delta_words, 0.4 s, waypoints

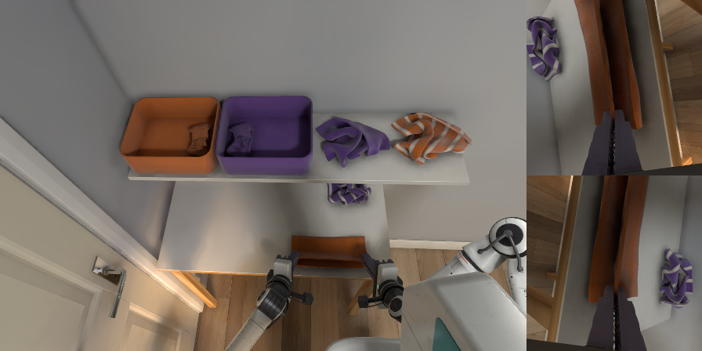R 230 1131 352, -16 67 73, 5 -73 68, 3. L 6 1132 368, 26 67 70, -5 73 -68, 3. Base. Camera 1923, -7 86 51, 100 8 0

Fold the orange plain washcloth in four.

R down 6 near 4 tipnear 2 tipleft 1 open 2 L left 2 down 6 near 4 tipnear 2 open 2 B500500500
